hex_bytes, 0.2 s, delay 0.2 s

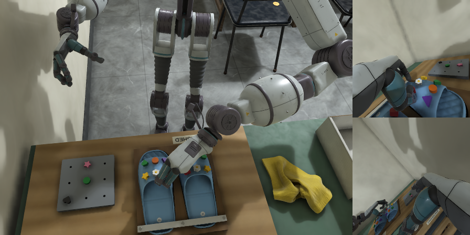R -298 715 682, 75 25 -61, -61 -9 -79, 119, tips 21 -14 152, 30 130 154, 6 130 155. L -4 785 306, -44 86 -27, 46 47 75, 5, tips 24 -41 128, 26 -79 135, 9 -54 93. Base. Camera 875, 3 83 56, 100 -4 0

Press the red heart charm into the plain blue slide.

80080080080080080000080080080080080080080080080080A7CB68E800800800C1B80E8747FD7FD7AC8008008008008037FD7FC
